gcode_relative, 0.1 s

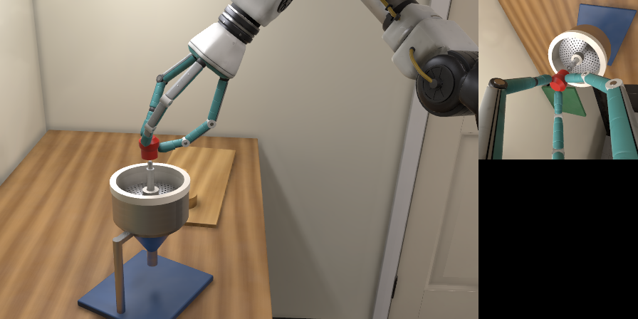R 518 -404 287, 55 -21 -81, -2 96 -27, 25, tips 0 -19 199, 17 9 199, -16 9 199. Base. Camera 849 322 617, -51 -75 -41, -84 55 5

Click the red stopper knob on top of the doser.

G91 G1 X0.5 Y-0.1 Z-1.9 A0.0 B0.0 C0.0 S9.9
